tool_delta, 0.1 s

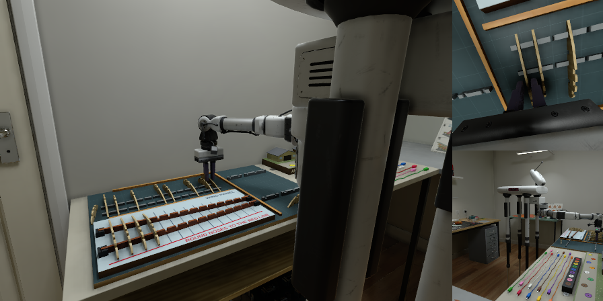R -69 344 950, 0 100 -1, -86 0 -51, 16. Base. Camera 388, 0 24 97, 100 0 0

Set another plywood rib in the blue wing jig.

R500500507500500500500
